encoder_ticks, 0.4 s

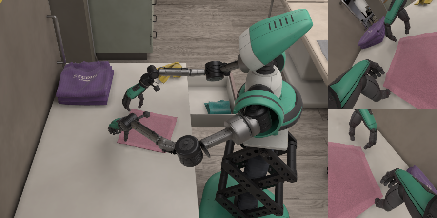R joints 55 15 -40 67 45 -61 -12, 650 -57 844, 5 2 -100, 78 63 5, 45, tips 15 17 124, 21 77 125, 4 77 125, -13 78 121, -28 79 109. L joints 75 39 -79 71 83 -43 -13, 641 154 847, 4 -3 -100, -76 65 -5, 45, tips 15 -16 125, 21 -77 125, 4 -77 125, -13 -78 122, -28 -79 109. Torso joints 254. Base. Camera 134 1310 2139, 19 -72 -67, -97 -26 1
2671,2218,1596,2813,2563,1357,1913,45,15,17,124,21,77,125,4,77,125,-13,78,121,-28,79,109,2901,2495,1154,2860,2994,1556,1898,45,15,-16,125,21,-77,125,4,-77,125,-13,-78,122,-28,-79,109,254,0,0,2048

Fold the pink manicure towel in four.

2634,2217,1589,2877,2406,1335,2145,45,14,17,124,21,76,125,4,77,125,-13,78,121,-28,78,109,2904,2519,1117,2953,2758,1549,2287,45,15,-16,125,21,-77,125,4,-77,125,-13,-78,122,-28,-80,109,254,0,0,2048
